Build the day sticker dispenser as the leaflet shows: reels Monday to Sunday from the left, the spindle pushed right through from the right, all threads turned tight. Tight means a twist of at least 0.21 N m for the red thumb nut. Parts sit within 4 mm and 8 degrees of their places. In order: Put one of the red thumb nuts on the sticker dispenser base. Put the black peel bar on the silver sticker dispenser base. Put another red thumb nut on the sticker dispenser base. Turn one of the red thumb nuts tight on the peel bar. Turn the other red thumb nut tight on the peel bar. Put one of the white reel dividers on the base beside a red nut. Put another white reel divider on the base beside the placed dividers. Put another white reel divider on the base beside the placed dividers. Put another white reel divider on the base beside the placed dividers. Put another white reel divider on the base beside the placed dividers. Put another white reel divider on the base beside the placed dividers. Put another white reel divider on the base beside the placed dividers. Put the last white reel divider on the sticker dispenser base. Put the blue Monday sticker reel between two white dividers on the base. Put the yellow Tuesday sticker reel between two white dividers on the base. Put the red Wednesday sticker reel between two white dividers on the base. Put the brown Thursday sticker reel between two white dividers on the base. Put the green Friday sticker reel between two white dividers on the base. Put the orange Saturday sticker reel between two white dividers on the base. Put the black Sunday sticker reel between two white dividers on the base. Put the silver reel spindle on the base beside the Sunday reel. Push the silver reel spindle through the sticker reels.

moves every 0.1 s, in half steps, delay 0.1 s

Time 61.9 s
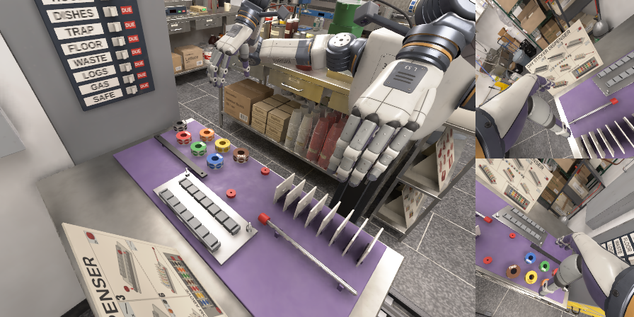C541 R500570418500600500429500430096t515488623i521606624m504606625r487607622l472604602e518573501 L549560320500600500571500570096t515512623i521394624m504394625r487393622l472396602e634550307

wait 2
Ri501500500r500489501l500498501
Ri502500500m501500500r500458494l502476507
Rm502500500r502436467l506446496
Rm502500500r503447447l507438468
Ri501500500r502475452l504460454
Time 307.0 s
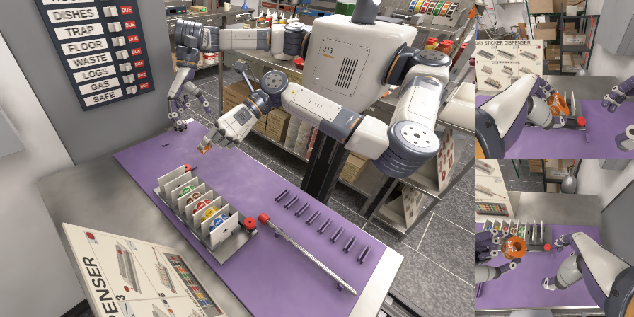C541 R470596406546586479415535460072t515503624i524590626m507590626r490540566l478539559e475566507 L483599375444582511543518588035t515488625i515421625m506455563r490458556l478458551e591576347

R458546593507484527500 L460508473490518465500
R458544593507484527500 L461510475490516465500
R458544593509484525500 L459510475488516466500
R458546593509486525500 L459510477488516468500
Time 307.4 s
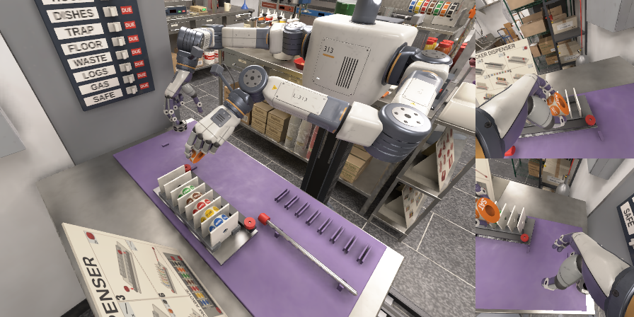C541 R461606425531594487415522452072t515503624i524590626m507590626r490540566l478539559e479567525 L476601369466594509557512581035t515488625i515421625m506455563r490458556l478458551e583569352

R458546593507486525500 L459510475488516468500
R460546593507484527500 L461512475488516468500
R460546593509484527500 L461516477488516468500
R460548593509484525500 L468524481491514473500
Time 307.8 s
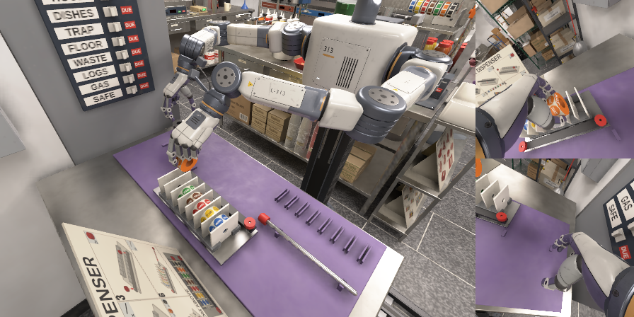C541 R452615443514599495418509444072t515503624i524590626m507590626r490540566l478539559e486566541 L469604364489599505568504573035t515488625i515421625m506455563r490458556l478458551e573564362

R461550588507486525500 L477532486492510481500
R469550573506488521500 L486530490494506489500
R480554548504492513500 L493522495497502494500
R490544522501496506500
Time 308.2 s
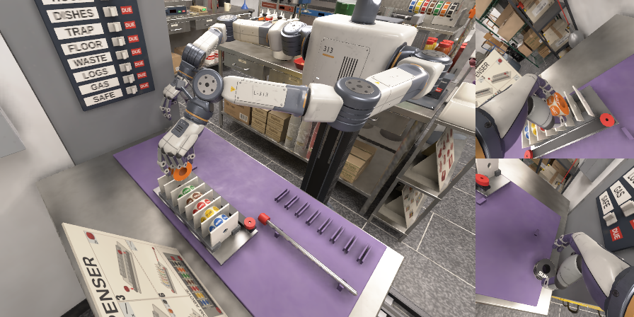C541 R445625458501600500422501437072t515503624i524590626m507590626r490540566l478539559e493564551 L466609362500600501572499570035t515488625i515421625m506455563r490458556l478458551e567564370

R495526507 L500504498500500498500
hold
R500498500
hold
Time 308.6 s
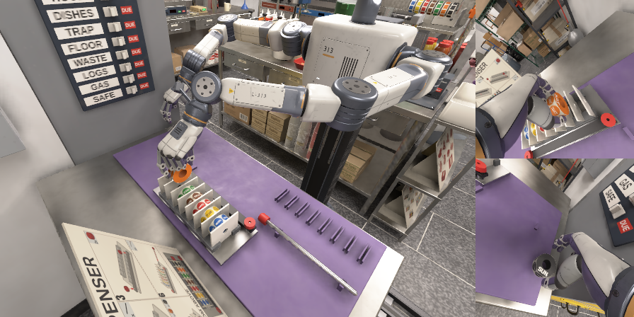C541 R445629459500600500423500437072t515503624i524590626m507590626r490540566l478539559e493564551 L466610362501600501572499570035t515488625i515421625m506455563r490458556l478458551e567565371

hold
hold
R502518498 L498504498
R502536500 L498508498
R502546500 L498510498
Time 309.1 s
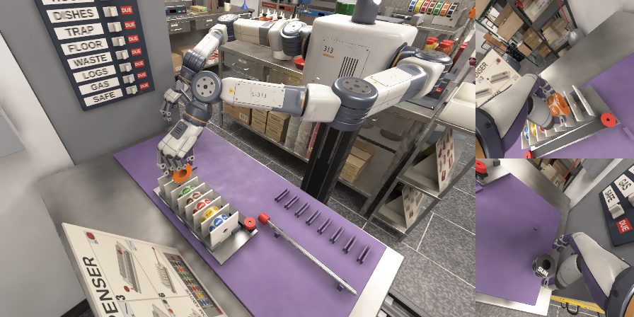C541 R445630459500600500422500437072t515503624i524590626m507590626r490540566l478539559e493565551 L466610362501600501572499570035t515488625i515421625m506455563r490458556l478458551e566565371

R500540500 L498508498
R500526500 L498508500
L500510500
L500516502
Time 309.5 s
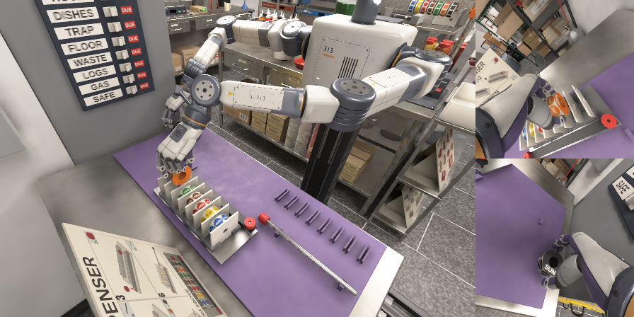C541 R445637459500600500423500437072t515503624i524590626m507590626r490540566l478539559e492566550 L465612362501600501572499570035t515488625i515421625m506455563r490458556l478458551e566566371

L500524500
L500542500e504512499
L500554500e502518502
L500558500
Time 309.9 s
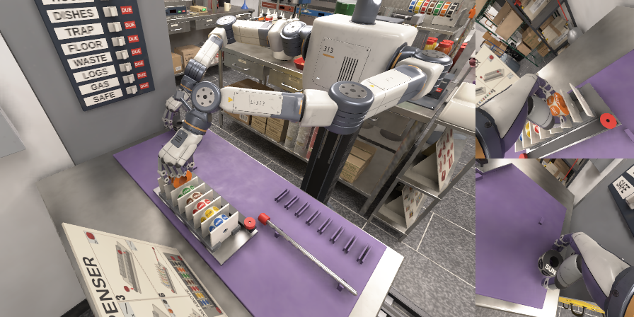C541 R445637459500600500422500437072t515503624i524590626m507590626r490540566l478539559e492566550 L465619362501600501572499570035t515488625i515421625m506455563r490458556l478458551e566569371

L500552502
L500538500
L500524500
hold
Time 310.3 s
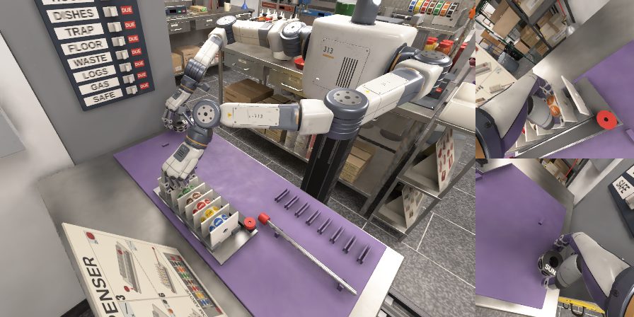C541 R445637459500600500422500437072t515503624i524590626m507590626r490540566l478539559e492566550 L465628362501600501572499570035t515488625i515421625m506455563r490458556l478458551e566573373

hold
hold
Rt500505500i500496500m500495500 Lt500490499i501510499r500499500
Lt500497500i500503500
Rm500495500 Lt500501500i500499500r500501500
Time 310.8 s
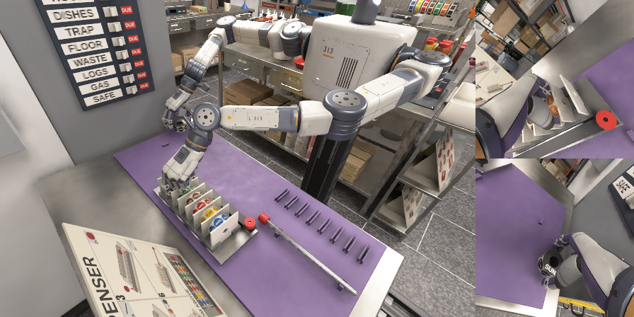C541 R445637459500600500422500437068t515505624i524588626m507588626r490540566l478539559e492566550 L465629362501600501572499570036t515488625i515421625m506455563r490457556l478458551e566573373

Rt500504500i500496500m500495500 Lt500503500i500497500r500501500
Rt500504500i500496500m500495500 Lt500505500i500495500
Rt500504500i500496500m500495500 Lt500508500i500491500m500501505r500501504l500502504
Rt500504500i500496500m500494500 Lt500505500i500493500m500502507l500501503
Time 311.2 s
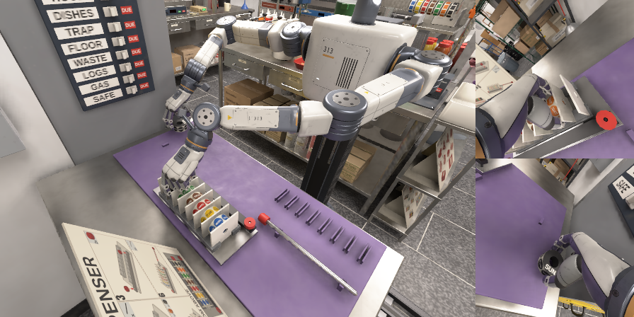C541 R445637459500600500422500437058t515510624i524584626m507582626r490540566l478539559e492566550 L465629362501600501572499570042t515492625i515417625m506455563r490458556l478458551e566573373

Rt500504500i500495500m500494500 Lt500502500m500502507r500501507l501502506
Rt500499500m500500499 Lt500499500m500500506r500501505
Ri500495500 Lm500500505r500500504l500500503
Rt500503500i500499500m500497499 Lr500500502l500500502
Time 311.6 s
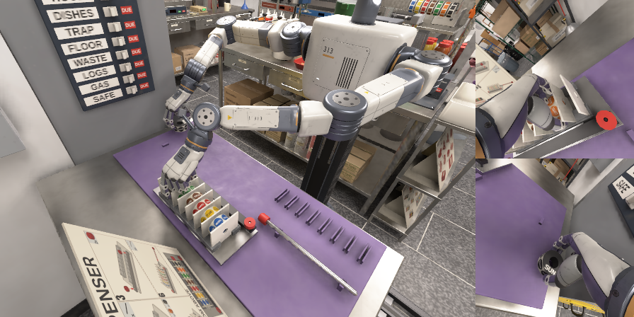C541 R445637459500600500422500437054t515510625i524580626m507580626r490540566l478539559e492566550 L465629362501600501572499570047t515495625i515411625m506457571r490460564l479461557e566573373

Rt500510499i499497499m500494499r500501499l501500499 Lr500500502l500500502
Rt501515499i499496499m500492499r500500497l501501497
Rt501515499i499494499
R502494500m500492499r500500497 L500496500
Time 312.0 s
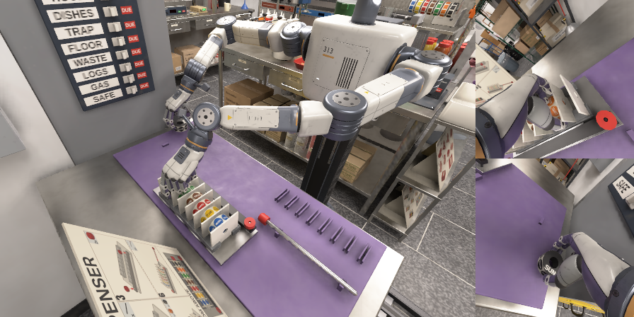C541 R445637459500600500422500437052t515512624i524579625m506578625r490540564l479539557e492566550 L465629362501600501572499570046t515495625i515411625m506457574r490460566l478460559e566573373

R501466496r500500497l500500498 L500472500
R506436487500502498500l500500498 L502442502500500502500
R519426460496506491500r500500497l500501498 L512420508502496512500
R534432431494510481500t500514498r500500497l501501498e470506461 L525420514506490519500
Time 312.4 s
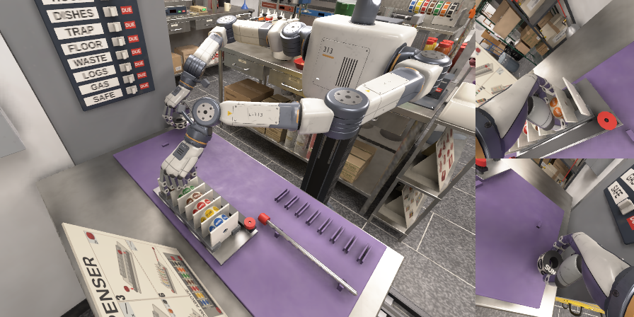C541 R446629457501600499422500438052t516512625i524579625m506578625r490540561l479540555e492565550 L465621362499600501572500570046t515495625i515411625m506457574r490460566l478460559e568569369

R540442409493514475500e459508440 L535438516509486527500
R543446401493516473500r500501497l500501498 L538458519512484530500
R543450401493516473500 L538474521512484532500
R543450403493516473500 L539476525512484532500e552512452
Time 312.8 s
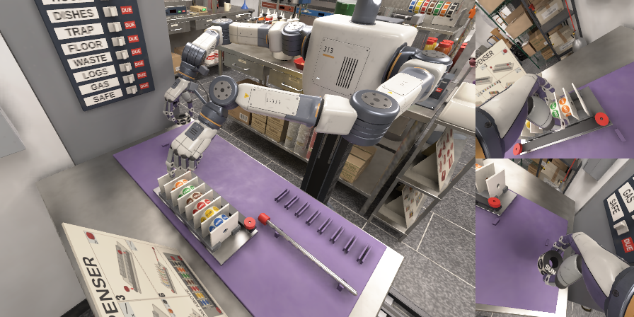C541 R453619442515599494418509444052t515512624i524579625m506578625r491540558l479541553e486567540 L471610365483598505565508576046t515495625i515411625m506457574r490460566l478460559e576568359

R544450405493516473500 L539478525512484532500
R544450405493516473500r499501499l500500499 L539478525512484532500
R545450402493514473500 L539478525512484532500
R545450402493514475500e477496409 L539476523510484533500
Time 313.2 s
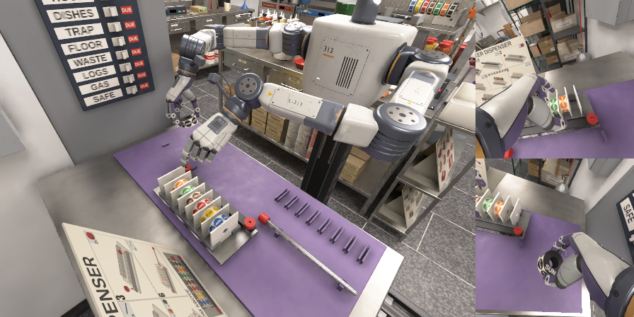C541 R464607420534593486415524454052t515512624i524579625m506578626r490541556l478542551e477568519 L478605371457590510552516584046t515495625i515411625m506457574r490460566l478460559e588573349

R546450404493516475500e482488412 L539478523510484533500
R546450404491516473500r500502500 L539480525510484533500
R546452404491516473500 L540480527512486532500
R546452404491516473500 L537478526510486533500e521528494
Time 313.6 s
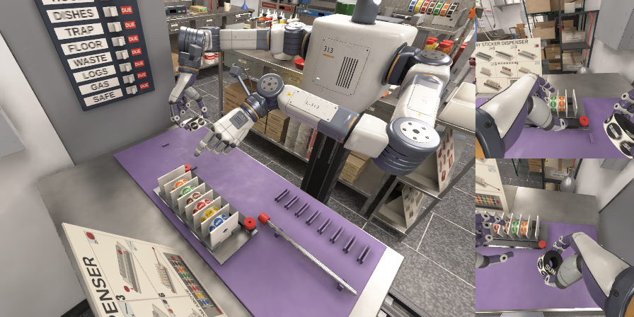C541 R474597401549584477416538461051t515512624i524579625m506578626r490543556l478542551e474567501 L486599376437577509538520590046t515495625i515411625m506457574r490460566l478460559e594579347

R547468412494514477500 L530482521509488527500e516522497
R551486422494512481500 L523488514508490521500e510518500
R547512445 L512492508504494511500
R539530467
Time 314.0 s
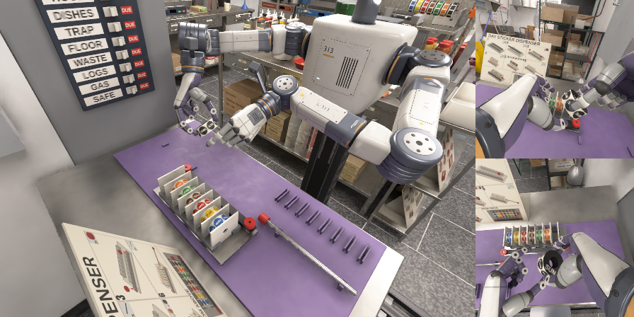C541 R484591383558575469419549467051t515512624i524579625m506578626r490543556l478542551e475567487 L491595379424564508527520594046t515495625i515411625m506457574r490460566l478460559e596583346

R522528486500500498500
hold
hold
hold
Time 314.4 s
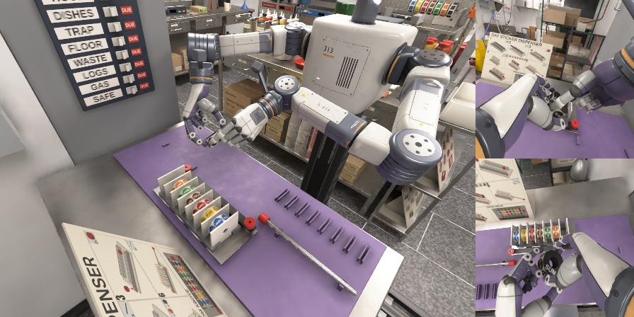C541 R488596380559574468420550467051t515512624i524579625m506578626r490543556l478542551e475569485 L491595380424564508526520594046t515495625i515411625m506457574r490460566l478460559e596583346

L502500500498502498500t500497500i500504500
L502500500497504496500
L502500498497502496500i500504500
Lt500497500i500504500
